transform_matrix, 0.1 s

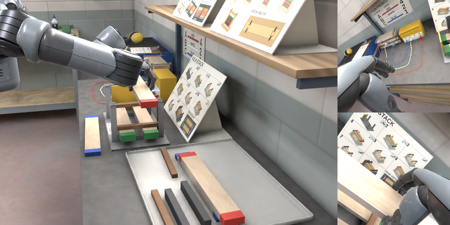R 583 -150 219, -1 -1 -100, 84 -54 0, 51, tips 17 14 124, 27 81 125, 6 82 125, -16 82 121. L 481 397 337, 0 0 -100, -100 0 0, 96, tips 17 13 122, 29 -106 123, 6 -107 125, -18 -107 121. Camera -332 -1139 625, 69 63 -36, 67 -74 0
right matrix: 0.541 0.841 -0.006 0.583 0.841 -0.541 -0.008 -0.150 -0.010 -0.001 -1.000 0.219; gripper: 0.051; thumb: 0.017 0.014 0.124; index: 0.027 0.081 0.125; middle: 0.006 0.082 0.125; ring: -0.016 0.082 0.121
left matrix: 0.000 -1.000 -0.001 0.481 -1.000 0.000 0.001 0.397 -0.001 0.001 -1.000 0.337; gripper: 0.096; thumb: 0.017 0.013 0.122; index: 0.029 -0.106 0.123; middle: 0.006 -0.107 0.125; ring: -0.018 -0.107 0.121

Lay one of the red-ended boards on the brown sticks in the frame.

right matrix: 0.540 0.842 -0.001 0.586 0.842 -0.540 -0.003 -0.098 -0.004 0.001 -1.000 0.215; gripper: 0.036; thumb: 0.021 0.056 0.111; index: 0.025 0.057 0.120; middle: 0.006 0.067 0.122; ring: -0.016 0.077 0.120
left matrix: 0.000 -1.000 -0.001 0.481 -1.000 0.000 0.000 0.397 0.000 0.001 -1.000 0.337
